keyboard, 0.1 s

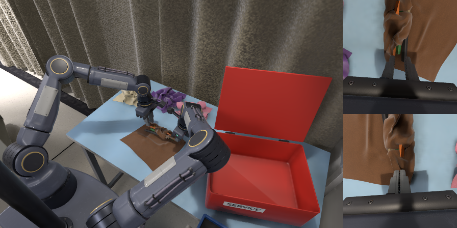R 31 830 643, -21 97 14, 54 0 84, 1. L -106 797 719, 7 100 -4, -52 0 -86, 21. Base. Camera 868, 0 72 70, 100 0 0

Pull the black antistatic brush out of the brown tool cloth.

R> x1 L> a1 f2 q1
